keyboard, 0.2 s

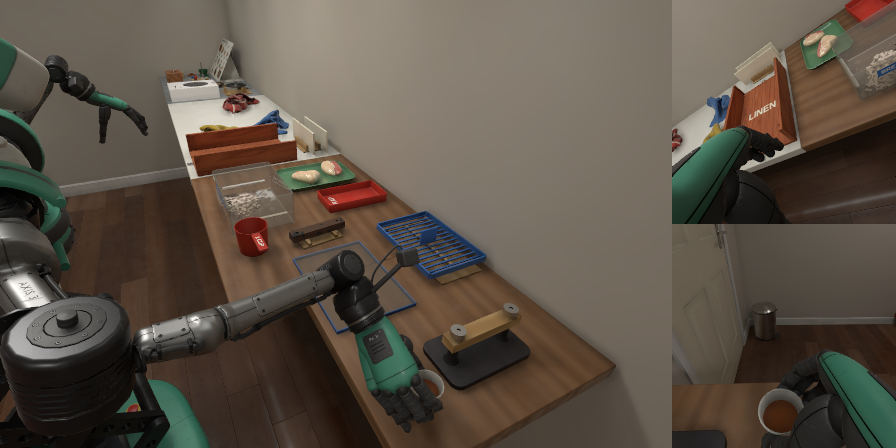R 139 504 336, 57 82 5, 10 -1 -100, 39, tips 15 16 124, 21 71 126, 4 70 126, -12 64 122, -28 90 109. L -636 358 1074, 0 100 0, -76 0 -65, 96, tips 15 12 123, 21 -106 124, 4 -106 125, -13 -107 122, -28 -104 102. Base. Camera 560, 0 53 85, 100 0 0

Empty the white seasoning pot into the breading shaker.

R> a15 r31 w27 k1 q6 x15
